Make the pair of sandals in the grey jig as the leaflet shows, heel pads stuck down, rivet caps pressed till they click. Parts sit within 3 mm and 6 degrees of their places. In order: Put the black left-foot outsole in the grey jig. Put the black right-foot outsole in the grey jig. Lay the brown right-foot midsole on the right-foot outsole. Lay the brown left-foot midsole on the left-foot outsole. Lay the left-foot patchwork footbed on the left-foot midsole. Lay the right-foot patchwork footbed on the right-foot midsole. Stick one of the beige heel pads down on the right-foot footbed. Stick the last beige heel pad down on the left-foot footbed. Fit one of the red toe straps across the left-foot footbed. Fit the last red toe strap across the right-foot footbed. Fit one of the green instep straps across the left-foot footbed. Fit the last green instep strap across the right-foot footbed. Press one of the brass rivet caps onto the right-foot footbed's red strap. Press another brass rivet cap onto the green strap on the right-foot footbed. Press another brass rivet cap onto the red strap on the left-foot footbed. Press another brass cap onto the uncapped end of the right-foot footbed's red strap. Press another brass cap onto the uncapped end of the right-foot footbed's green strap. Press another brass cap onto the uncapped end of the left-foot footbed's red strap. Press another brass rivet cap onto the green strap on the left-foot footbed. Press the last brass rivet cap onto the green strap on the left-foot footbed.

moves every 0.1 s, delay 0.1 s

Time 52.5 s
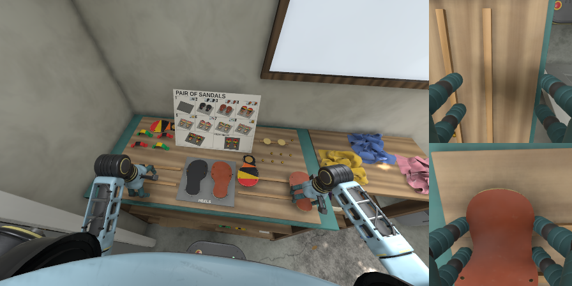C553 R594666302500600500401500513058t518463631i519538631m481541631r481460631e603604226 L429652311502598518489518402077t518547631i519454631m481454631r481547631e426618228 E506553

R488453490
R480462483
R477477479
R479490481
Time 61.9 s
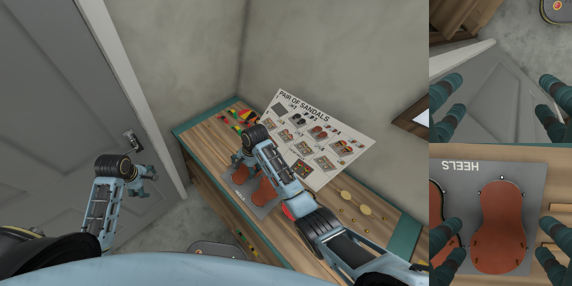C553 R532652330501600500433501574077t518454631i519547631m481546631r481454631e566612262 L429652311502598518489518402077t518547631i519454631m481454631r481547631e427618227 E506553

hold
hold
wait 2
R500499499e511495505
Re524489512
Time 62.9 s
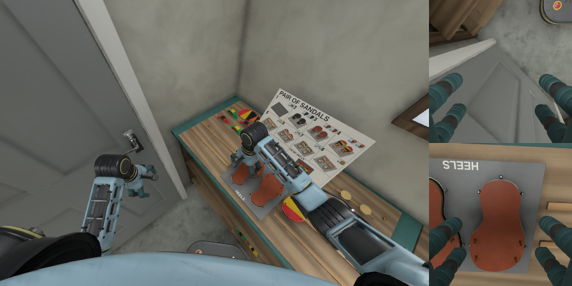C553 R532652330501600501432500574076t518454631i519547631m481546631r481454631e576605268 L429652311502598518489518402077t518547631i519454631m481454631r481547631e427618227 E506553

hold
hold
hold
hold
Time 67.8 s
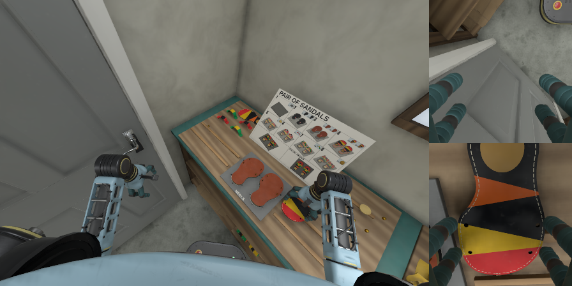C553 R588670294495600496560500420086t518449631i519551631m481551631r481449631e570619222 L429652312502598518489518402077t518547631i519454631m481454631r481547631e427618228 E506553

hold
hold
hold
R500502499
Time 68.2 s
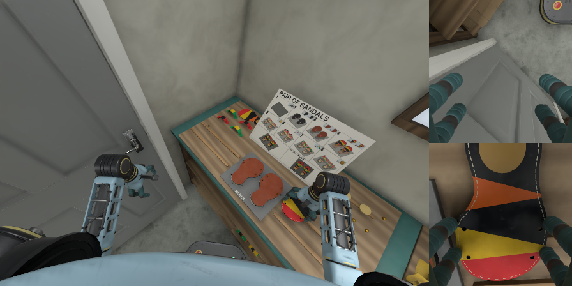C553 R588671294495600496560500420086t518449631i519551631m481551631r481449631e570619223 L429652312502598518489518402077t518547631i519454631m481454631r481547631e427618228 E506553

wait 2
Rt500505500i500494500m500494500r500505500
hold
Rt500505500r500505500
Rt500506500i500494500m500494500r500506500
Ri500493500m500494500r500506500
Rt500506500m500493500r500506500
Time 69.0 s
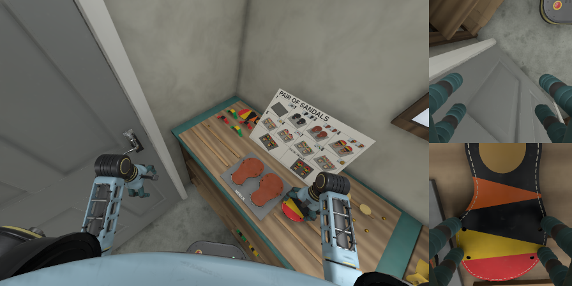C553 R588671294495600496560500420076t518455631i519547630m481547630r481452631e570619223 L429652312502598518489518402077t518547631i519454631m481454631r481547631e427618228 E506553

Rt500506501i500493501m500493501r500506501
Ri500498501m500498501r500506501
Rt500502501i500496501m500496501r500503501
Rt500514499i500477499m500477499r500522499
Rt500527495i500458491m500457492r500541491
Rt500536491i500445483m500445483r500553483
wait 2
R500499498
R500496498e503499498
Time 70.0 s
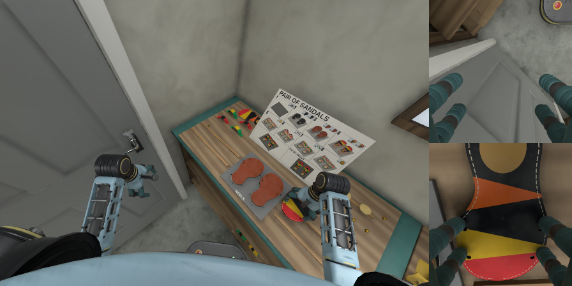C553 R588671294495600496560500420073t518457631i519546631m481547631r481455631e570619222 L429652312502598518489518402077t518547631i519454631m481454631r481547631e427618228 E506553

R499490499e504499498
R499485500500498500500
R497482502500495500500
R496482503500491500500
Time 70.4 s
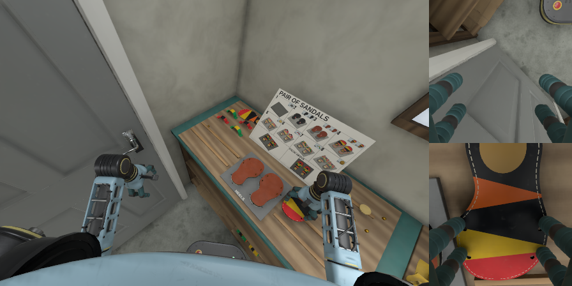C553 R587667294495600496562500421073t518457631i519546631m481547631r481455631e571619222 L429652312502598518489518402077t518547631i519454631m481454631r481547631e426618228 E506553

R494485505500488500500
R493487506500486500500
R493490508501484500500
R493491508501484500500
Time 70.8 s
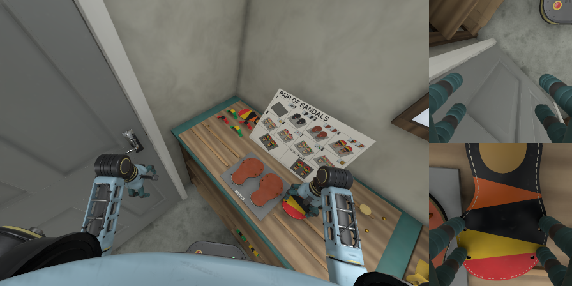C553 R586663296496600496572500431073t518457631i519546631m481547631r481455631e573619224 L429652312502598518489518402077t518547631i519454631m481454631r481547631e427618228 E506553

R492493508501483500500
R492494507500483500500
R492495507500483500500
R492495507500484500500
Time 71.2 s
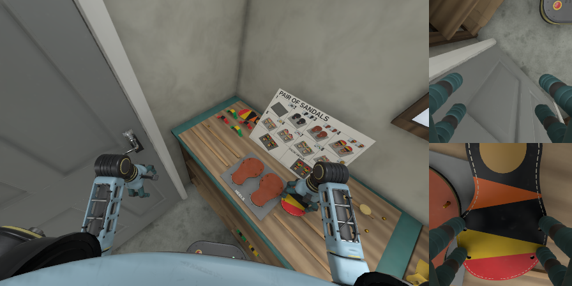C553 R583661299497600496583500444073t518457631i519546631m481547631r481455631e575619226 L429652312502598518489518402077t518547631i519454631m481454631r481547631e427618228 E506553

R491496507501484500500
R492496508501483500500
R492497507501483500500
R492497507501483500500
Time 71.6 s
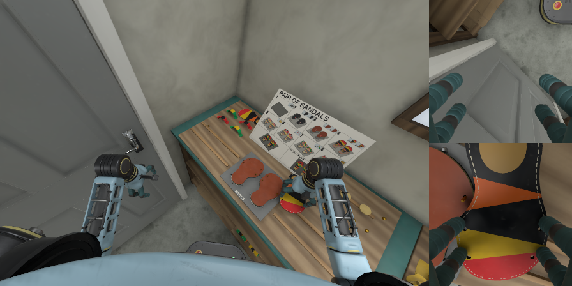C553 R581660302498600495592500462073t518457631i519546631m481547631r481455631e578618229 L429652311502598518489518402077t518547631i519454631m481454631r481547631e427618228 E506553

R492497507501483500500
R492497508501483500500
R492498508500483500500
R492498507500483500500
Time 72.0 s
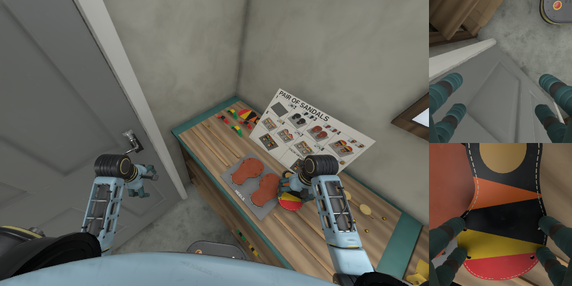C553 R578659304499600496598500480073t518457631i519546631m481547631r481455631e580617231 L429652311502598518489518402077t518547631i519454631m481454631r481547631e427618228 E506553

R492498507501484500500
R492499507501484500500
R492499508501483500500
R491499508501483500500
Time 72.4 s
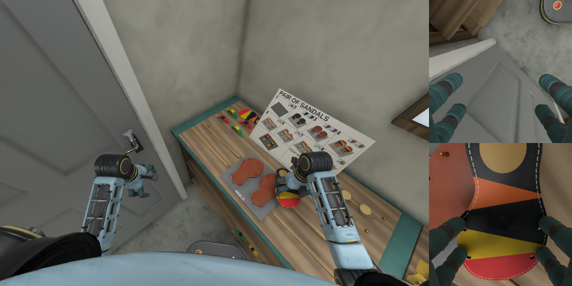C553 R576659307500600496600500498073t518457631i519546631m481547631r481455631e582617234 L429652311502598518489518402077t518547631i519454631m481454631r481547631e427618228 E506553

R492499508500483500500e508496510
R492499507500483500500
R492499507501483501500
R492499507501483501500
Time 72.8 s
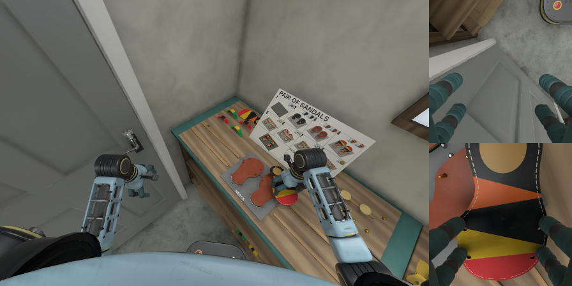C553 R573659309501600496598500517073t518457631i519546631m481547631r481455631e584615236 L429652311502598518489518402077t518547631i519454631m481454631r481547631e427618228 E506553

R492499507501484501500
R492499507500484500500
R492499508500484500500
R492499508501483500500
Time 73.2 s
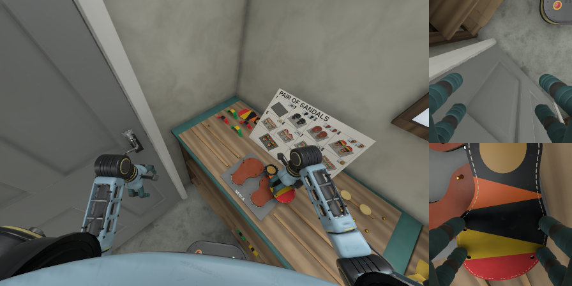C553 R570659312502600497594500535073t518457631i519546631m481547631r481455631e585615240 L429652311502598518489518402077t518547631i519454631m481454631r481547631e427618228 E506553

R492499508501483500500
R492499507501483500500
R492499507501483500500
R492499507501483501500
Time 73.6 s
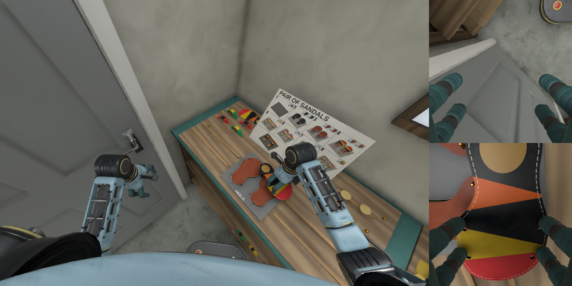C553 R568659315502600498586499552073t518457631i519546631m481547631r481455631e586614242 L429652311502598518489518402077t518547631i519454631m481454631r481547631e427618228 E506553

R492499507500483501500
R492500507500483501500
R492499508500483500500
R492499508501483500500
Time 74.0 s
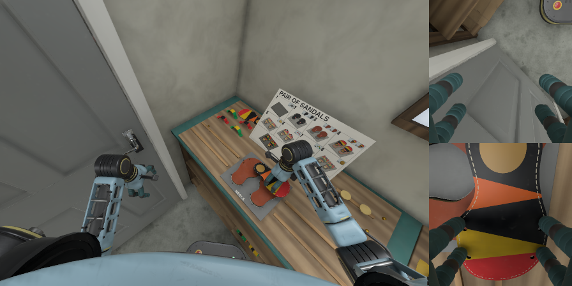C553 R565659317502600498574500567073t518457631i519546631m481547631r481455631e586613245 L429652311502598518489518402077t518547631i519454631m481454631r481547631e427618228 E506553

R492499508501484500500
R492499507501484500500
R492499507501483501500
R492499507500483501500
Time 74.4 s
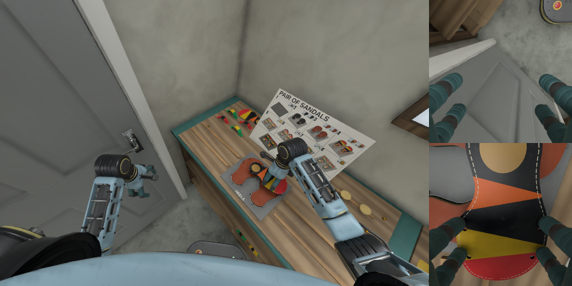C553 R563659320503600499561499579073t518457631i519546631m481547631r481455631e586612248 L429652311502598518489518402077t518547631i519454631m481454631r481547631e427618227 E506553

R492500507500483501500
R492499508500483500500
R492499507501483500500
R492499507501483500500
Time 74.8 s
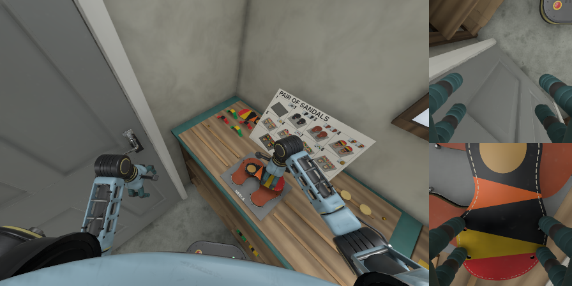C553 R560659323502600499545500589073t518457631i519546631m481547631r481455631e586610252 L429652311502598518489518402077t518547631i519454631m481454631r481547631e427618227 E506553

R492499507501483501500
R492499507500483501500
R492499508500484501500
R492500508500484500500
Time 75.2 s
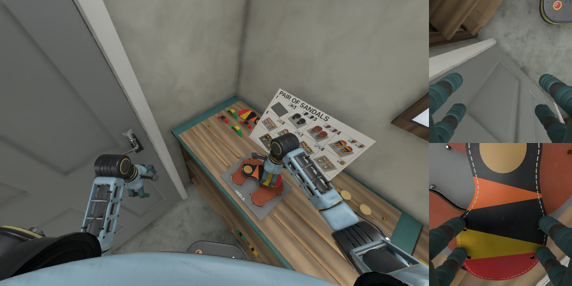C553 R558659325502600500527500596073t518457631i519546631m481547631r481455631e586609255 L429652311502598518489518402077t518547631i519454631m481454631r481547631e427618227 E506553

R492499508501483500500
R492499507501483500500
R492499507501483501500
R492499507500483501500
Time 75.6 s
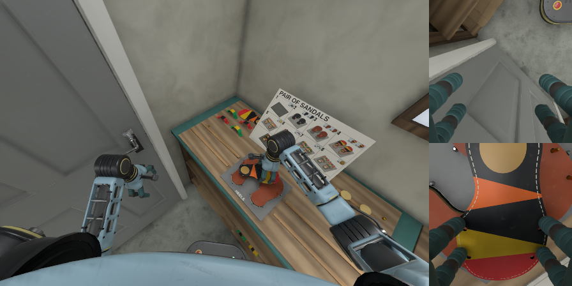C553 R555659328502600501509499600073t518457631i519546631m481547631r481455631e585608258 L429652311502598518489518402077t518547631i519454631m481454631r481547631e427618227 E506553

R492500507500483500500
R492499507500484500500
R495499505500489500500
hold
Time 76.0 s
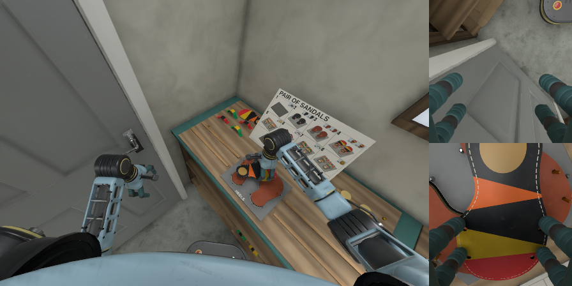C553 R553659330502600501492500600073t518457631i519546631m481547631r481455631e585607261 L429652311502598518489518402077t518547631i519454631m481454631r481547631e427618227 E506553

hold
hold
hold
R498500502500494500500
R495500504500489500500
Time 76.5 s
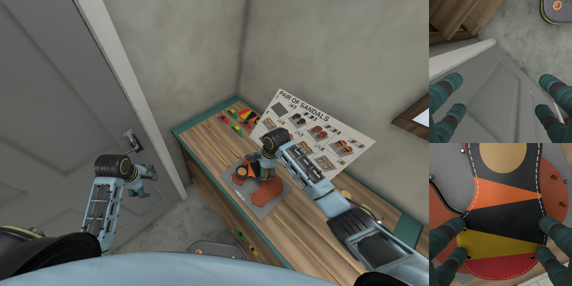C553 R553659331502600501489500599073t518457631i519546631m481547631r481455631e584607261 L429652311502598518489518402077t518547631i519454631m481454631r481547631e427618227 E506553

R493500506500485500500
R492500507500484501500
R492500507500483501500
R492499507501483501500
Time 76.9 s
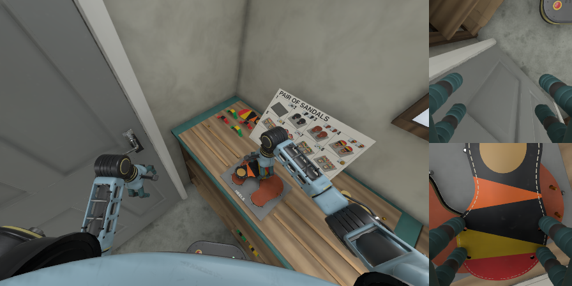C553 R551659333501600500474500597073t518457631i519546631m481547631r481455631e583605264 L429652311502598518489518402077t518547631i519454631m481454631r481547631e427618227 E506553

R492499507501483500500
R492500507500483500500
R492500508500483500500
R492501507500483500500
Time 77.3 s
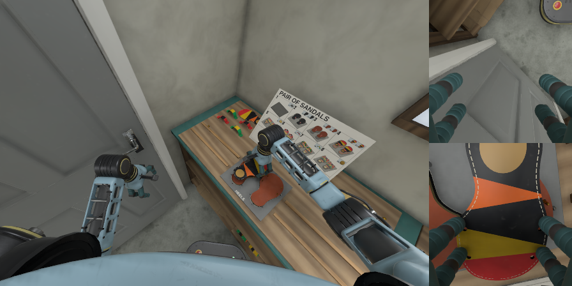C553 R548659336501600501456500590073t518457631i519546631m481547631r481455631e582604267 L429652311502598518489518402077t518547631i519454631m481454631r481547631e427618227 E506553

R492500508500484501500
R493502506500485501500
R494504505500488500500
R496506503500491500500
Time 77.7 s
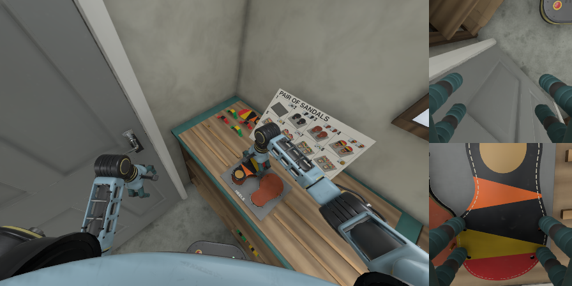C553 R546660338500600500443500582073t518457631i519546631m481547631r481455631e581603269 L429652311502598518489518402077t518547631i519454631m481454631r481547631e427618227 E506553

R498506501
hold
hold
hold
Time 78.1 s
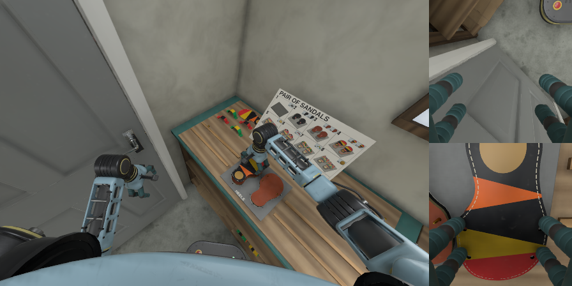C553 R545662339501600500437500577073t518457631i519546631m481547631r481455631e579602270 L429652311502598518489518402077t518547631i519454631m481454631r481547631e427618227 E506553

hold
R500504499
R501509499
R500512499
R500512499
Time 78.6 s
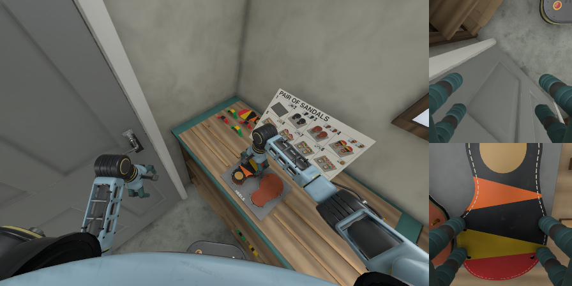C553 R545664339500600500437500577073t518457631i519546631m481547631r481455631e579603270 L429652311502598518489518402077t518547631i519454631m481454631r481547631e427618227 E506553

R500511499
R500510499501500500500
R501507499
hold
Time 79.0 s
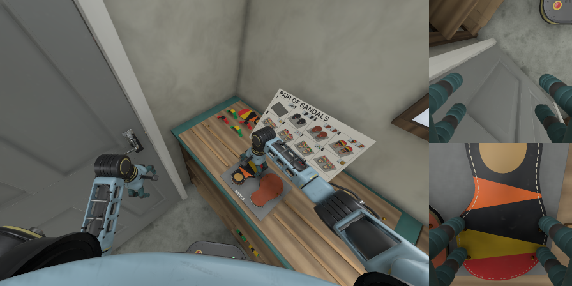C553 R545667339500600500436500577073t518457631i519546631m481547631r481455631e578603270 L429652311502598518489518402077t518547631i519454631m481454631r481547631e427618227 E506553

hold
hold
R500501499i500446483 L500492499501500500500
Rt500526496i500458492m500457492r500541492 L501484500503500500500
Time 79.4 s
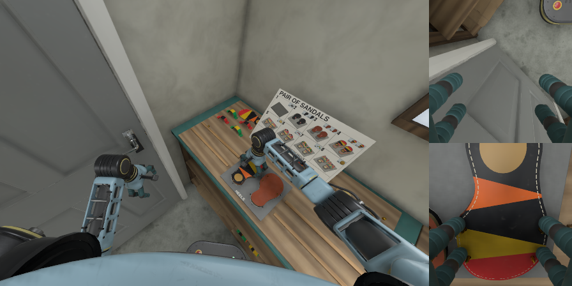C553 R545668339501600501437500577073t518457631i519546631m481547631r481455631e578603270 L429652311502598518489518402077t518547631i519454631m481454631r481547631e427618227 E506553

Rt500506501i500485501m500484501r500514501 L501474504505500500500
Rt500491501i500505501m500504501r500494501 L501470508506500500500
Rt500489500i500508500m500507500r500491500 L501477513506499500500
Rt500487499i500511499m500510499r500490499 L501488514
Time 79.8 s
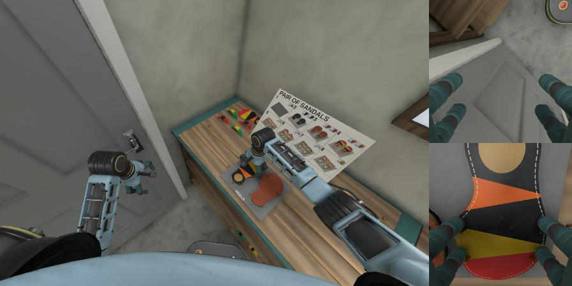C553 R545668339501600501436500577080t518451632i519548632m481548632r481452632e578603270 L429644314503597524489524403077t518547631i519454631m481454631r481547631e426618229 E506553

Rt500490499i500510499m500509499r500490499 L501496511503500500500
R501501499t500497499i500508499m500507499r500491498
R501496499t500502500i500501500m500502500
R500490498i500498500m500499500r500499499
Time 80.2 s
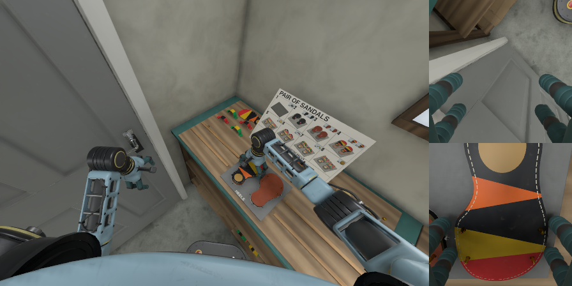C553 R545668339501600501436500577097t518444631i519557631m481557631r481442630e578603270 L430643316503597526489526404077t518547631i519454631m481454631r481547631e426618231 E506553

R501481498m500497500r500503500
R502472497500501500500r500504501
R506461494501503501500
R512452488501506501500i500499500
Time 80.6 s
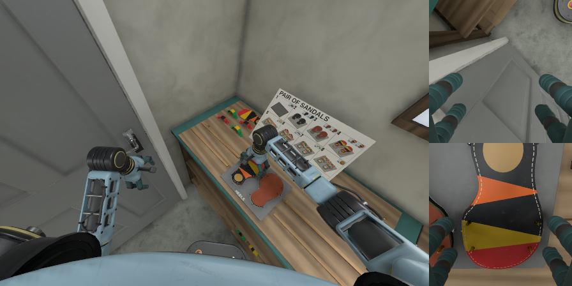C553 R546660338500600501437499578093t518446631i519555631m481554631r481445631e581603269 L430643317503597526489526404077t518547631i519454631m481454631r481547631e426618231 E506553

R522451479502511502500
R530454471504516503500e538498473
R537463464505520503500
R540473460506522503500
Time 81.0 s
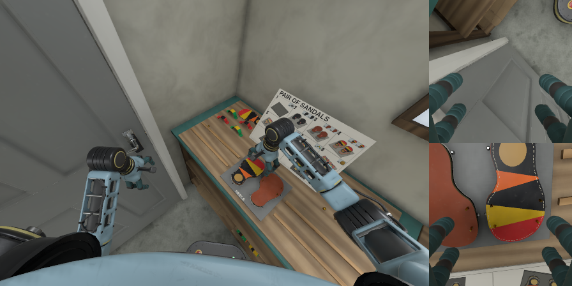C553 R553646331498600506450494586092t518446631i519554631m481554631r481446631e592602261 L430643316503597526489526404077t518547631i519454631m481454631r481547631e426618231 E506553

R541483459506522503500
R541491459506523503500 L500500499
R541496459506523503500
R541499458506523502500
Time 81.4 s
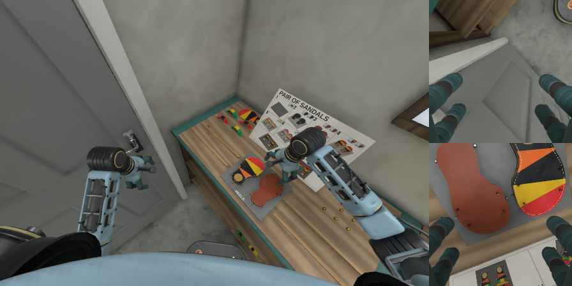C553 R566642319496599514473485595092t518446631i519554631m481554631r481446631e604601244 L429643317503597526489526404077t518547631i519454631m481454631r481547631e426618231 E506553

R541500458506523501500
R540500459506522501500
R536500463506520500500
R531501467506517500500
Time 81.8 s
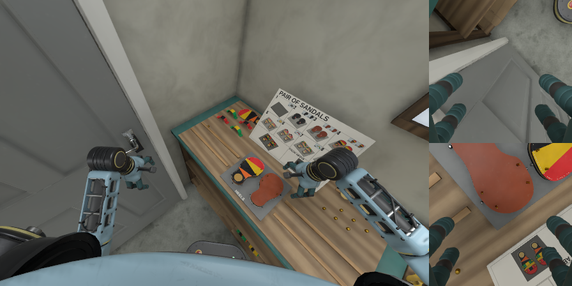C553 R579642306499598522497478597092t518446631i519554631m481554631r481446631e613594226 L429643317503597526489526404077t518547631i519454631m481454631r481547631e426618232 E506553

R524502475504514499500
R517503482503510499500
R510502489
hold
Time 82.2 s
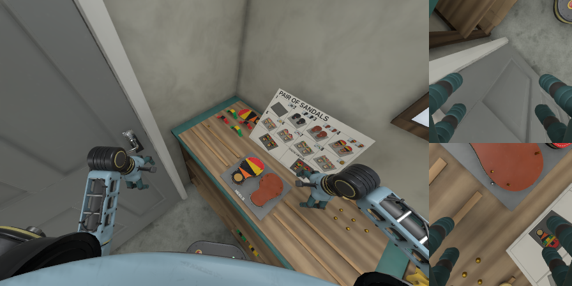C553 R586643300502596526510474596092t518446631i519554631m481554631r481446631e615588216 L429643317503597526489526404077t518547631i519454631m481454631r481547631e426618232 E506553

hold
hold
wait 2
R499502499 L499502499
R499509499e500509501 L499509499e501509500
